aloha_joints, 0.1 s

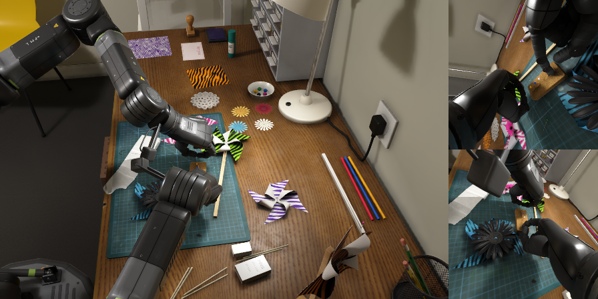R joints 103 41 -75 99 -84 61 -171, 563 -57 771, -19 17 -97, 62 79 2, 0, tips 33 78 94, 29 109 122, 5 40 64, -10 37 59, -22 38 55. L joints 134 24 -112 105 66 -74 66, 608 87 776, 8 32 -94, -97 24 0, 0, tips 18 -39 106, 20 -52 108, 7 -45 64, -10 -42 57, -21 -41 52. Torso joints 78. Camera 520 -628 1454, 16 72 -68, 98 -22 0
[2.340, 0.419, -1.949, 1.826, 1.147, -1.295, 1.146, 0.00, 0.018, -0.039, 0.106, 0.020, -0.052, 0.108, 0.007, -0.045, 0.064, -0.010, -0.042, 0.057, -0.021, -0.041, 0.052, 1.802, 0.707, -1.311, 1.732, -1.474, 1.073, -2.984, 0.00, 0.033, 0.078, 0.094, 0.029, 0.109, 0.122, 0.005, 0.040, 0.064, -0.010, 0.037, 0.059, -0.022, 0.038, 0.055, 0.078]

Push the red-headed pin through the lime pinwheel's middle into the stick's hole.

[2.318, 0.478, -1.912, 1.836, 1.167, -1.233, 1.149, 0.00, 0.018, -0.042, 0.105, 0.020, -0.048, 0.105, 0.007, -0.045, 0.064, -0.010, -0.042, 0.058, -0.021, -0.041, 0.052, 1.804, 0.702, -1.318, 1.728, -1.477, 1.085, -2.980, 0.00, 0.033, 0.078, 0.094, 0.027, 0.106, 0.122, 0.006, 0.041, 0.064, -0.010, 0.038, 0.059, -0.022, 0.038, 0.054, 0.078]
